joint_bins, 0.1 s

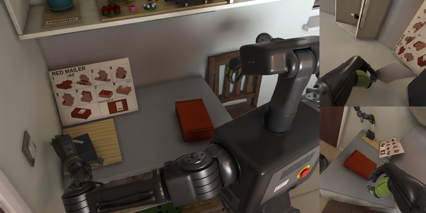R joints 75 69 -72 86 115 -69 -55, 489 -341 1027, 2 3 -100, 41 91 3, 15, tips 15 32 125, 24 62 125, 6 62 125, -10 40 66, -21 39 59. L joints 61 64 -102 73 -69 -55 144, 620 502 969, 86 31 -39, -46 18 -87, 0, tips 16 -43 123, 19 -52 125, 6 -45 62, -10 -43 56, -22 -42 51. Torso joints 471. Base. Camera -243 477 1794, 66 -36 -66, -50 -86 -3

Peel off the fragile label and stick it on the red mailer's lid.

128 128 128 128 128 128 128 41 128 128 128 128 128 128 128 128 128 128 128 128 128 128 128 128 128 128 128 128 128 128 0 129 128 128 128 128 128 128 128 129 128 128 128 128 128 128 128 128 128 128
